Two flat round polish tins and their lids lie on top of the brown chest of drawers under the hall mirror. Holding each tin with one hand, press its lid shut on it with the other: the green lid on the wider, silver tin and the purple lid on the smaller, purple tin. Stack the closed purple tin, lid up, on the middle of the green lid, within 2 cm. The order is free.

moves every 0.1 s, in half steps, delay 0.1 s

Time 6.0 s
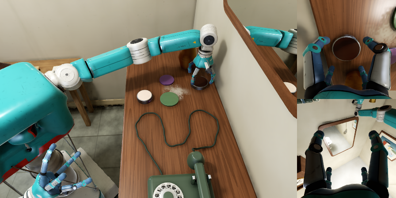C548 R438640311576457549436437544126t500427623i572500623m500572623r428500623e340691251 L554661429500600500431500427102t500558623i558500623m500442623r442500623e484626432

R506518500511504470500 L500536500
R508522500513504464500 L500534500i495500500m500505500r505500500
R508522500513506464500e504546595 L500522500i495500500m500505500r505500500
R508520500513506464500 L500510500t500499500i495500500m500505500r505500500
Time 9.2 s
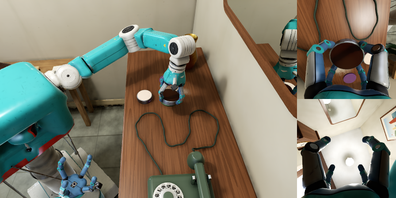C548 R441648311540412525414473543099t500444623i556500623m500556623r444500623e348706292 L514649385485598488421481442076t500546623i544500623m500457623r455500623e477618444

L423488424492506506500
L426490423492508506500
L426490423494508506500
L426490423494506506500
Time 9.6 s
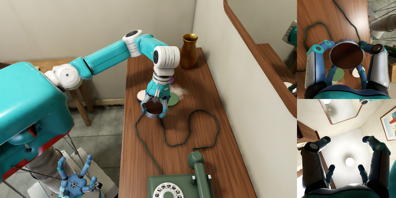C548 R441648311540412525414473543100t500444623i557500623m500557623r443500623e348706292 L498647368480597484419474447076t500546623i544500623m500457623r455500623e480621439

L426488423494506506500
L425488424494508506500
L424490422494508506500
L424490422494506505500e521510431
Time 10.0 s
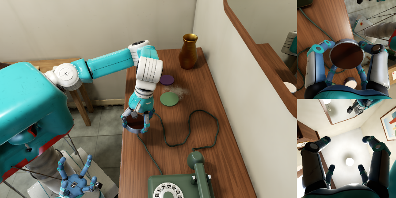C548 R441648311540412525414473543100t500444623i557500623m500557623r443500623e348706292 L482645351474595481418468453076t500546623i544500623m500457623r455500623e486625427

L426486423494506505500e517502424
L425482424494508506500
L425478424492508506500
L427476425494506506500
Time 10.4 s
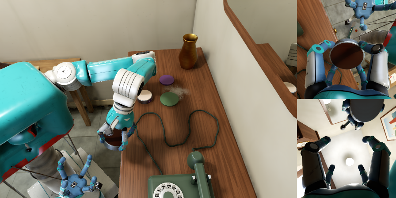C548 R441648311540412525414473543100t500444623i557500623m500557623r443500623e348706292 L466643334469593479417463458076t500546623i544500623m500457623r455500623e490627410

L429470426494506506500i478499496r522499496
L433472431494506505500i478499496r522499496
L444482443494506505500i478499496r522499496
L457494457492506506500i478499496r522499496
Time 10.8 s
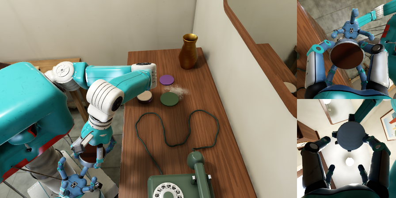C548 R441648311540412525414473543100t500444623i557500623m500557623r443500623e348706292 L451638318465591477417458464076t500546623i544500623m500457623r455500623e490625391

L474504477494506506500i478499496r522499496
L486508491495506503500i478499496r522499496
Li478499496r522499496
L497498501497500501500i478499496r522499496
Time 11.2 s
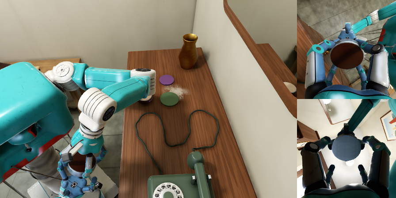C548 R441648311540412525414473543100t500444623i557500623m500557623r443500623e348706292 L446639313461589475417454469076t500546623i544500623m500457623r455500623e489627385

L499496502i478499496r522499496
Li478498496r522498496
Li478498496r522498496
Li478498496r522498496
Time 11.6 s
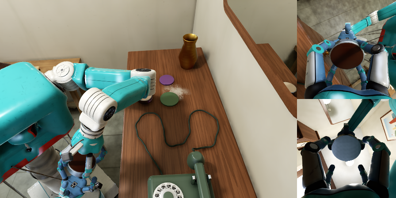C548 R441648311540412525414473543100t500444623i557500623m500557623r443500623e348706292 L446639313460588474417454469076t500546623i544500623m500457623r455500623e489628385

Rt500506500i494500500m500494500r506500500 L496498501i478498496r522498496
L487502496i478498496r522498496
Ri494500500m500494500r506500500 L481506494i478498496r522498496
Ri494500500m500494500r506500500 L483512493i478498496r522498496
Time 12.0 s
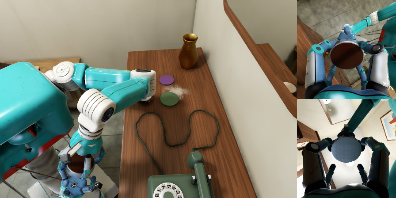C548 R441648311540412525414473543090t500449623i552500623m500552623r448500623e348706292 L444640313460588474417454469076t500546623i544500623m500457623r455500623e489628384

Ri494500500m500494500r506500500 L489514496i478498496r522498496
Rt500501500i494500500m500494500r506500500 L492510498i478498496r522498496
Rt500503500i495500500m500499500r501500500 L494506498i478498496r522498496
Rt500504500i495500500 Li478498496r522498496
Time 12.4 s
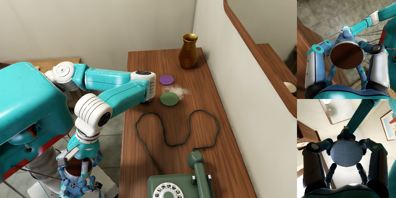C548 R441649311540412525414473543085t500450623i546500623m500548623r452500623e348706292 L443643312460588474417454469075t500546623i544500623m500456623r455500623e489629383

Rt500504500i495500500 Li478498496r522498496
Rt500505500i500500501r501500500 Li478498495r522498496
Rt500505500m500499500 Li478498495r522498496
Rt500505500 L497498501i478498496r522498496
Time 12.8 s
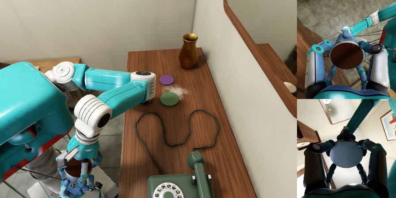C548 R441649311540412525414473543081t500455623i545500623m500549623r450500623e348706292 L442643311460588474417454469075t500546623i544500623m500456623r455500623e489630383

Ri493500499m500492500r508500500 Li479498496r522498496
Rt500509499i485500497m500483499r516500499 Li479498496r522498496
Rt500514498i478500495m500475497r524500497 Li479498496r522498496
Li479498496r522498496
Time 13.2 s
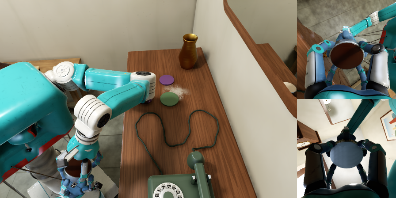C548 R441649311540412525414473543078t500457623i543500623m500548623r451500623e348706292 L442643312460588474417454469075t500546623i544500623m500457623r455500623e489630383

Li479498496r522498496
Li479498496r522498496
Li479498496r522498496
Rr523501497 Li479498496r522498496
Li479498496r522498496
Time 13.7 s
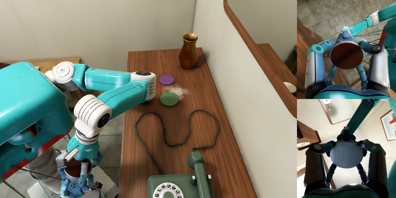C548 R441649311540412525414473543077t500457623i542500623m500548623r452500623e348706292 L442643311460588474417453469075t500546623i544500623m500457623r455500623e489630383

Li479498496r522498496
R500494500 Li479498496r522498496
Li479497496r522497496
Li479497496r522497496
Ri480501496m499476496r523501496 Li479497496r522497496
Ri480501496m499476496r523501496 Lt500487498i481498496m500520496r520498496
Ri480501496m499476497r523501497 L497500501t500494499i491499499m500509499r509499499
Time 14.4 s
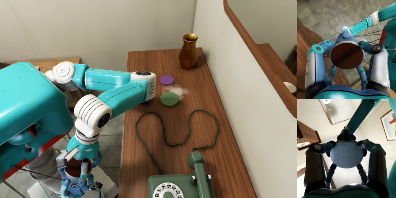C548 R441648311540412525414473543077t500457623i543500623m500548623r452500623e348706292 L442643311460588474417453469075t500546623i544500623m500457623r455500623e489630383

Ri480501496m499477497r523502497 L496502501t500501500i500500501m500499500r499500500
Ri480501496m499477497r523502497 Lt500502500i501500500m500498500r498500500
Rt500513497i480502496m499477497r523502497 L499498502t500503500i502500500m500497500r497500500
Ri480502497m499476497r523502497 L501492503t500503500i503500500m500497500r496500500
Ri480502497m498477497r523502497 L505484506t500509500i510500500m500490500r491500500
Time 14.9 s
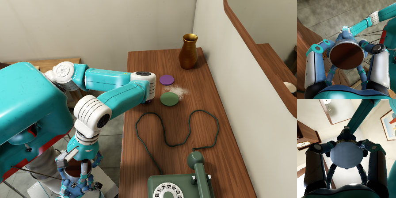C548 R441648311540412525414473543077t500458623i542500623m500548623r452500623e348706291 L442644311460588474417454469081t500548623i547500623m500454623r453500623e489630383

Ri480502496m498476497r523502497 L515474513t500511500i513500500m500486500r488500500
Rt500513498i480502496m498476497r523502497 L526464523
Ri480502496m498476497r523502497 L541474544503498499500
Ri480502496m498476497r523502497 L555494565506496495500m500498500
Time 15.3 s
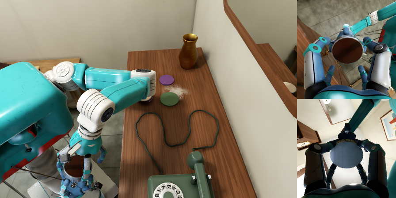C548 R442648311540412525414473543077t500458623i542500623m500548623r452500623e348706291 L445639314460588474417454469103t500559623i558500624m500442623r442500623e489628385

Ri480502496m498476497r523503497 L565512581506494494500
Ri480502496m498476497r523503497 L566520583507490492500
Ri480503496m498476497r523503497 L564520585509490492500
Ri480503496m498476497r523503497 L564516585509490492500
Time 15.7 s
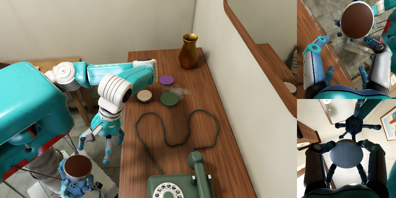C548 R442648311540412525414473543077t500458623i542500623m500548623r452500623e348706291 L459641330465591476417459463107t500560623i560500623m500440623r440500623e491628403

Ri480503496m498476496r523503497 L566510583509490492500
Ri480503496m498476496r523503497 L566506583509490492500e479480590
Ri480503496m498476496r524503497 L566504585509490492500
Ri480503496m498476497r524503497 L568502586509490492500
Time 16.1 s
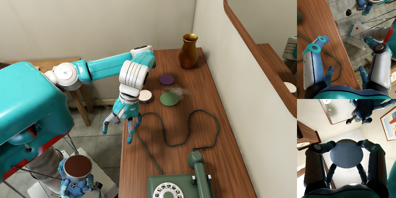C548 R442648311540412525414473543077t500458623i542500623m500548623r452500623e348706291 L473644348472594480418466454107t500560623i560500623m500440623r440500623e488626423

Ri480503496m497476496r524503496 L568502586509490492500
Ri480503496m497476496r524503496 L568504586509490490500
Ri480503496m497476496r524503496 L566504585509490490500
Ri480503496m497476496r524503496 L566504585509490492500
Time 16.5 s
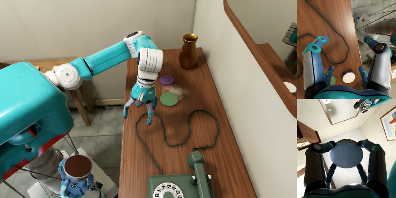C548 R442648311540412525414473543077t500458623i542500623m500548623r452500623e348706291 L488645366480597484420474446107t500560623i560500623m500440623r440500623e480620439

Ri480503496m497476496r524503496 L566504583509490492500
Ri480503496m497476496r524504496 L566504583509490492500
Ri481503496m497476496r524504496 L566504583507490490500
Ri481503496m497476496r524504496 L566506585507490490500
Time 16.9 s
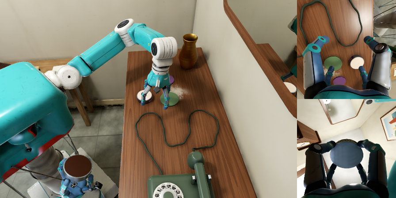C548 R441648311540412525414473543077t500458623i542500623m500548623r452500623e348706291 L502647384486598489423482439107t500560623i560500623m500440623r440500623e471612449

Ri481503496m497476496r524504496 L559524575509490492500
Ri481504496m497476496r524504496 L548552561509490492500
Ri481504496m497476496r524504496 L530564539509490490500
Ri481504496m497476496r524504496 L512562516509490490500
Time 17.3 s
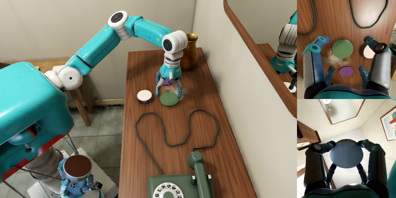C548 R442648311540412525414473543077t500458623i542500623m500548623r452500623e348706291 L516653400493600494427491433107t500560623i560500623m500440623r440500623e466606452

Ri481504496m497477496r524504496 L501546503507490492500
Rt500512498i481504496m497477496r524504496 L498530499506492494500
Ri481504496m497477496r524504496 L498510499504496495500
Ri481504496m497477496r524504496 L498502499
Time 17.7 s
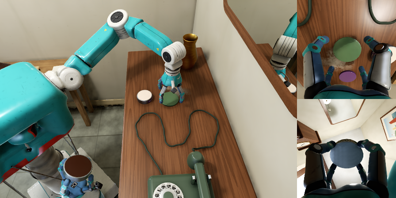C548 R442648311540412525414473543077t500457623i542500623m500548623r452500623e348706291 L517664402499600499431499428107t500560623i560500623m500440623r440500623e465605452

Ri481504496m497477496r524504496
Ri481504496m497477496r523504496
Ri481504496m497477496r523504496
Ri481504496m497477496r523504496
Ri481504496m497477496r523504496 Lt500497500i499500500m500502500r502500500
Ri481504496m497477496r523504496 L496508505t500493500i495500500m500505500r505500500
Ri482504496m497477496r523504496 L495524509t500494500r505500500
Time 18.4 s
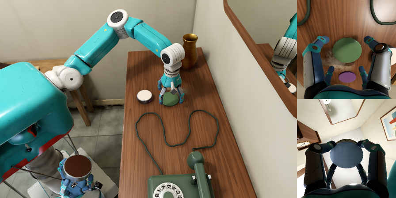C548 R441648311540412525414473543077t500457623i542500623m500548623r452500623e348706291 L517664402500600500431500427106t500560623i560500623m500440623r440500623e465605452

Ri482504496m496477496r523504496 L495530509t500497500i495500500m500505500r505500500
Ri482504496m496477496r523504496 L497524503t500499500i495500500m500505500r505500500
Ri482504497m496477496r523504496 L497516501i495500500m500505500r505500500
Ri482504497m496477496r523505496 L500508500t500498500i495500500m500505500r505500500
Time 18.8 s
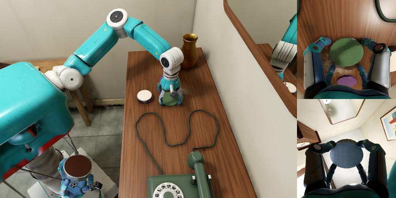C548 R441648311540412525414473543077t500457623i542500623m500548623r452500623e348706291 L517670404500600500431500427094t500554623i554500623m500446623r446500623e465604452

Ri482504497m496477496r523505496 L499502502t500497500i495500500m500505500r505500500
Ri482504497m496477496r523505496 Lt500496500i495500500m500505500r505500500
Ri482505497m496477496r523505496 Lt500496500i495500500m500506500r505500500
Ri482505497m496477496r523505496 Lt500497500i495500500r505500500
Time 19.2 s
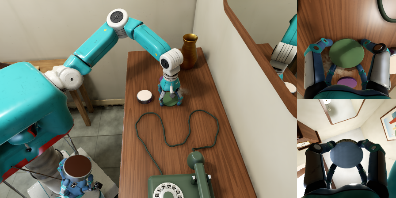C548 R441648311540412525414473543077t500457623i543500623m500548623r452500623e348706291 L517671404501600500431500427088t500551623i551500623m500450623r451500623e465605453

Ri482505497m496477496r523505496 Lt500497500i494500500m500506500r505500500
Ri482505497m496477496r523505496 Lt500497500r501500500
Ri482505497m496477496r523505496 Lt500502500i499500500m500506500
Ri482505497m496477496r523505496 Lt500497500i494500500m500506500r506500500
Rt500511498i482505497m496477496r523505496 Lt500491500i485500499m500514499r515500499
Ri482505497m496477496r523505496 Lt500484498i477500497m500522496r523500496
Ri482505497m496477496r523505496 Li477500497m500523496r523500496
Ri482505497m496477496r523505496 L498492499499500502500
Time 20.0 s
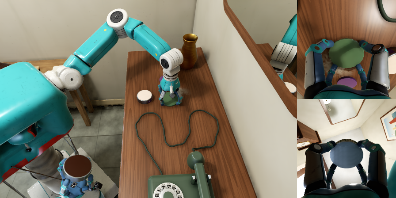C548 R441648311540412525414473543077t500457623i543500623m500548623r452500623e348706291 L517671404501600500431500427079t500547623i547500623m500455623r455500623e465605453

Ri482505497m496477496r523505496 L498478499496504505500
Ri482505497m496477496r523505496 L497454497494508506500
Ri483505497m496477496r523505496 L492432493494508506500
Ri483505497m496477496r523505496 L477428474493508508500
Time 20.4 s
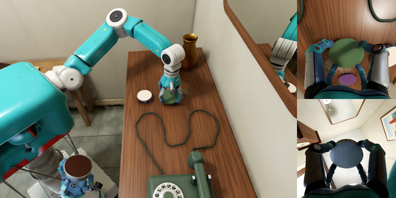C548 R442648311540412525414473543077t500457623i543500623m500548623r452500623e348706291 L516664403497600497429496430078t500547623i547500623m500455623r455500623e464604453

Ri483505497m496477496r523505496 L458432447491510508500
Ri483505497m496477496r523505496 L443450428491510508500
Ri483505497m496477496r523505496 L435466419494510506500
Ri483505497m496477496r523506496 L432476414493510508500e540548479
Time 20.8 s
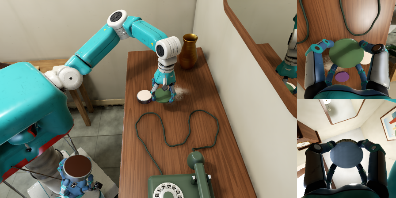C548 R441648311540412525414473543077t500457623i543500623m500548623r452500623e348706291 L506652391491599492425488435078t500547623i547500623m500455623r455500623e466605452

Ri483505497m496477496r523506496 L432478414493508508500e545550468
Ri483505497m496477496r523506496 L430478414491508508500
Ri483505497m496477496r523506496 L430480414491510508500
Ri483505497m495477496r523506496 L430480414491510508500
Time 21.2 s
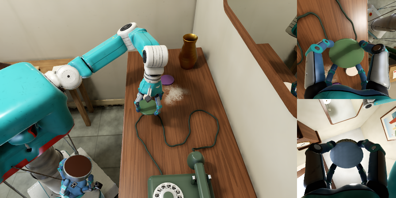C548 R441648311540412525414473543077t500457623i543500623m500548623r452500623e348706291 L492648372485598487422480441078t500547623i547500623m500455623r455500623e475616445

Ri483505497m495477496r523506496 L430480414494510506500
Ri483505497m495477496r523506496 L430480414494510506500
Ri483505497m495477496r523506496 L430478414491510508500
Ri483505497m495477496r523506496 L430478414491508508500
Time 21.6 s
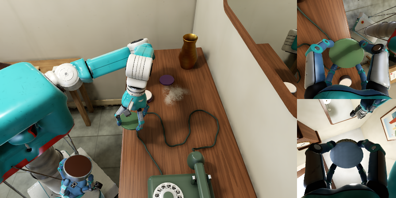C548 R441648311540412525414473543077t500457623i543500623m500548623r452500623e348706291 L477644353479596484419473449078t500547623i547500623m500455623r455500623e486624429

Ri483505497m495477496r523506496 L430478415491508508500
Ri483505497m495477496r523506496 L430476415491510508500
Ri483505497m495477496r523506496 L432472416491510508500
Ri483505497m495477496r523506496 L432470416491508508500
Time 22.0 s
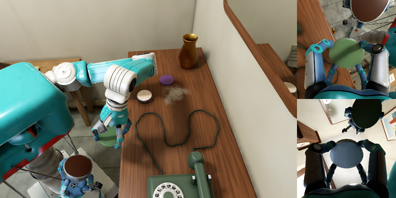C548 R442648311540412525414473543077t500457623i543500623m500548623r452500623e348706291 L462640335472594480417465456078t500547623i547500623m500455623r455500623e491626408

Ri483505497m495477496r523506496 L431470418491508508500
Ri483505497m495477496r523506496 L440478431491510508500
Ri483505497m495477496r523506496 L450488445491510508500
Ri483505497m495477496r523506496 L467500465494508506500
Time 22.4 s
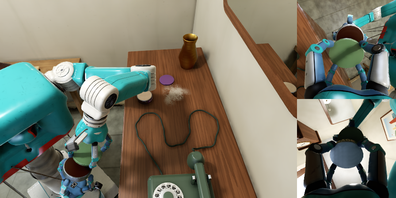C548 R441648311540412525414473543077t500457623i543500623m500548623r452500623e348706291 L449635318465591477417458464078t500547623i547500623m500455623r455500623e490625388

Ri483505497m495477496r523507496 L482508484494506506500
Ri484505497m495477496r523507496 L493506496494504505500i477499496r522499496
Ri484505497m495477496r523507496 Li477499496r522499496
Ri484505497m495477496r523507496 L497498501i477499497r522499496
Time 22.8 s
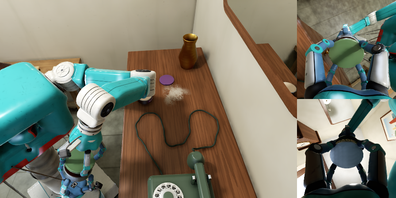C548 R442648311540412525414473543077t500457623i543500623m500548623r452500623e348706291 L445636314460588475417454469078t500547623i547500623m500455623r455500623e489627384

Ri484505497m495477496r523507496 L497498501i478499497r522499496
Ri484505497m495477496r523507496 Li478499497r522499496
Ri484505497m495477496r523507496 Li478499496r522499496
Ri484505497m495477496r523507496 Li478499496r522499496
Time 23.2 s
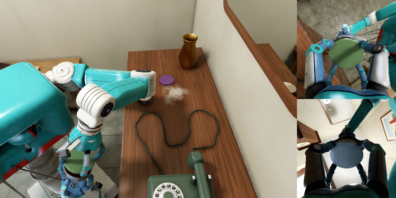C548 R442648311540412525414473543077t500457623i543500623m500548623r452500623e348706291 L445636314460588475417454469078t500547623i547500623m500455623r455500623e489628384

Ri484505497m495477496r523507496 L496502499i478499497r522499496
Ri484505497m495477496r523507496 L492510493i478498497r522498496
Ri484505497m495477496r523507496 L492514493i478498497r522498496
Ri484505498m495477496r523507496 L493512496i478498497r522498496
